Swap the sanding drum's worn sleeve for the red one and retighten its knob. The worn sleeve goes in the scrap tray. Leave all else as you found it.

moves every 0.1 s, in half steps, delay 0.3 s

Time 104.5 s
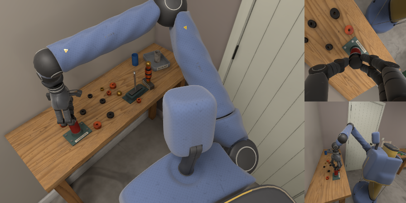C549 R411684389500600500501500400027t500474676i515523676m485523677e515574421

R500498496500602500500
R500498496500602500500e491528519
R498498497500598500500
R498498497500596500500
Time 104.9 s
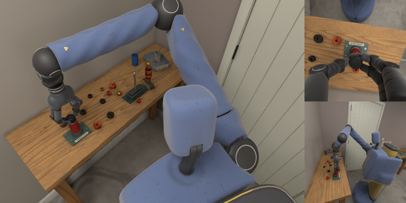C549 R411684389500600500433500426027t500474676i515523677m485523677e513581427

R498498497500590500500t500526489i500483495m500482494e499498498
R498498497500582500500t500529487i500481493m500479492e512460472
R498498497501576502500i500480493e517442458
R499498498500574500500e515456466
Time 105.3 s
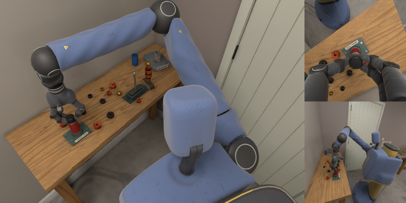C549 R411684388500600500401500487027t500474676i515523677m485523677e511586431

R497498499500564500500e505484485
R499498498500486500500e498508508
hold
hold
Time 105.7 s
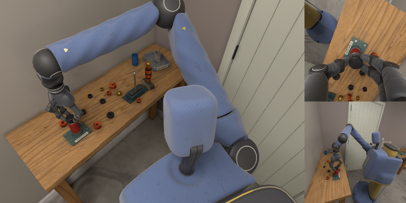C549 R411684388500600500408500539027t500474676i515523677m485524677e514577424

hold
hold
Rt500521492i500486495m500486495e500494493
R499496498t500506498i500496499m500496499e504486486
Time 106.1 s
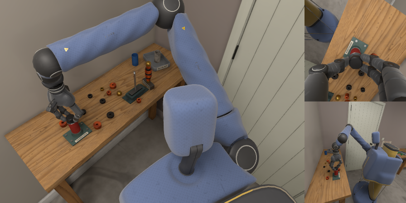C549 R411684388500600500404500529027t500474676i515523677m485523677e514578425

Rt500499500i500501500m500501500e503480482
R499492498t500498500i500502500m500502500
R499478498t500497500i500503500m500503500e506480483
R498462497t500497500i500504500m500505500
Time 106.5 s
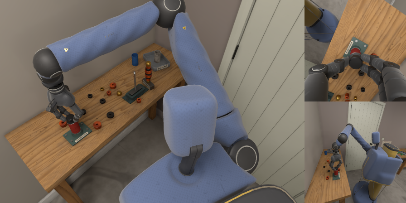C549 R411683388500600500404500529028t500473676i515524677m485524677e514577424

R500440496t500487500i500513500m500514500
R500432496t500483500i500518500m500518500
R499438498m500515500
R499456498i500509500e506478475
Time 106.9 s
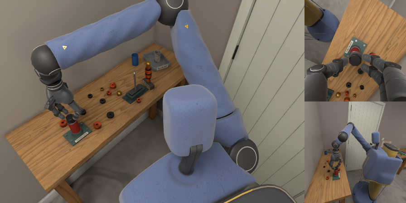C549 R411678388500600500404500528036t500469676i515528677m485528677e516572420

R499478498e503486485
R499492498i500502501e499496494
R499498498e496502500
hold
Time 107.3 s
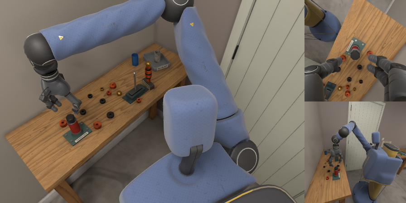C549 R411667388500600500404500528068t500453676i515544677m485544677e518567415

hold
Rm500501501
hold
hold
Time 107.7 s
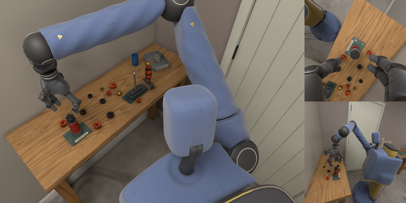C549 R410667388500600500404500528070t500453676i515546678m485545677e518566414

hold
hold
hold
hold
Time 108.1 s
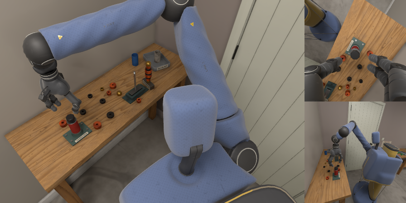C549 R410667388500600500404500528070t500453676i515546678m485546678e518566414

hold
hold
hold
hold
